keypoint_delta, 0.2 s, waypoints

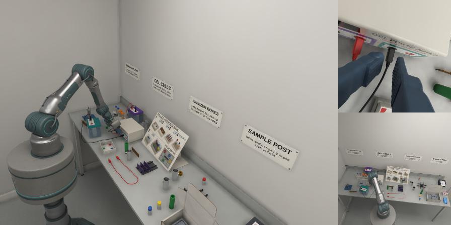R -342 985 1507, 50 86 9, 57 -25 -78, 19. Base. Camera 1920, 4 45 89, 100 -8 0

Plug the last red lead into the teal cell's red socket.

R490485499500500499500500499 B500500500
